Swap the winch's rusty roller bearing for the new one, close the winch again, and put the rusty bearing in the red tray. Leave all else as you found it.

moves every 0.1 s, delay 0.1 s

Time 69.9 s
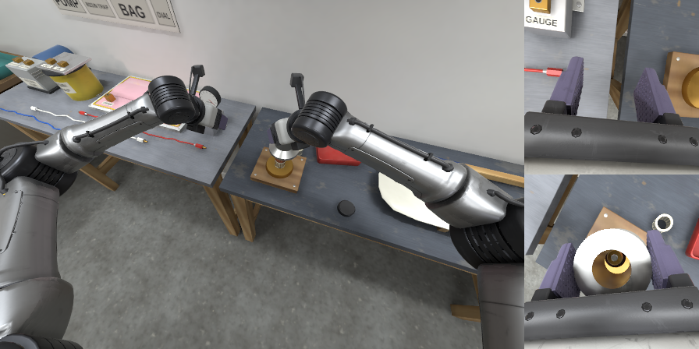C557 R516585346478576561594500535069e591562269 L465591364523578558593500463056e382575307 E521557

R544506487500506500500 L545497485499509500500
R546514486500508500500 L548496483499511501500
R543519486499508500500 L548495484500512500500
R540525488499507500500 L547495484500512500500
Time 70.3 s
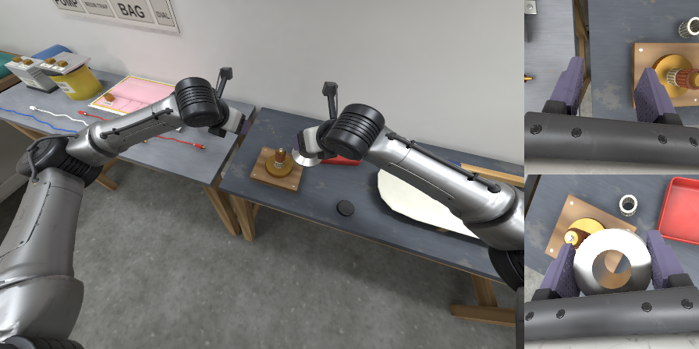C557 R535588340484576563597500525069e603564261 L485589357531579553587500450056e393576313 E521557

R537530489500507500500 L548496484500512500500
R532535491501507500500 L548498484501511499500
R526538492500507500500 L547501484501511499500
R516536495500505500500 L542507485501510499500
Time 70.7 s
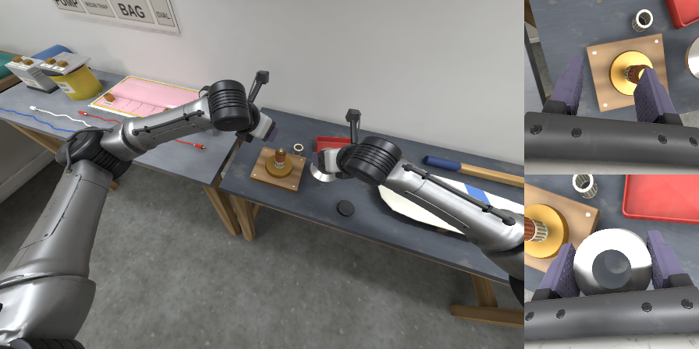C557 R550602336490576564599500515069e613571251 L506588350540578548577500436056e408576319 E521557

R508530498 L534512489501508499500
R502521499500501500500 L521513493
R500514500500501500523 L508511497
R499506500500500500500 L501507500
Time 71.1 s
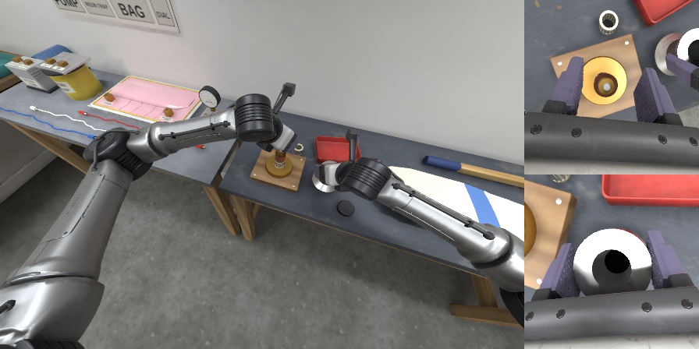C557 R553614335493576565599500511069e615579248 L518592346545578544570500429056e419579322 E521557

R500501500
hold
hold
hold
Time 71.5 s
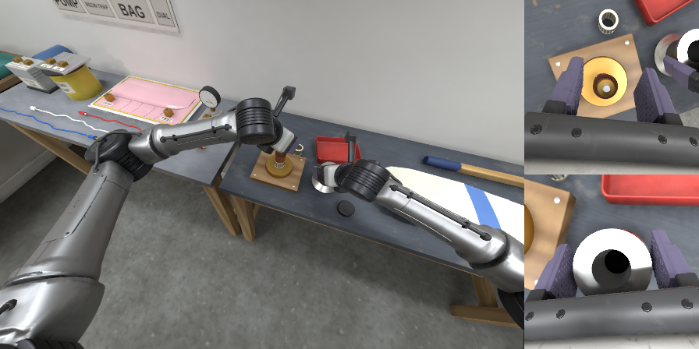C557 R553615335493576565599500511077e615580248 L518594346545578544571500429056e419580321 E521557

hold
hold
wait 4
L500509500
L499518500
